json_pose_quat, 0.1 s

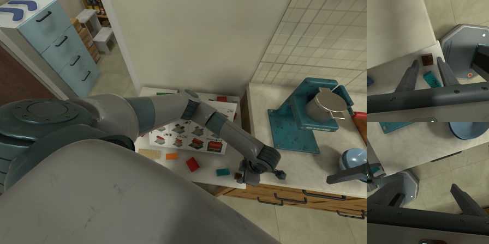R 443 -360 311, 0 0 -100, 0 -100 0, 128. L 397 -102 47, 0 1 -100, -97 -25 0, 49. Base. Head 34 58. Camera 112 36 799, 43 30 -85, 56 -83 0
{"right": {"position": [0.443, -0.360, 0.311], "rotation": [0.000, 1.000, -0.001, 0.000], "gripper": 0.128}, "left": {"position": [0.397, -0.102, 0.047], "rotation": [0.002, -0.792, 0.611, 0.003], "gripper": 0.049}, "base": [0.000, 0.000, 0.000], "head": [0.597, 1.018]}

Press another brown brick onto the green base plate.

{"right": {"position": [0.443, -0.360, 0.310]}, "left": {"position": [0.397, -0.102, 0.045], "rotation": [0.001, -0.791, 0.612, -0.001]}}
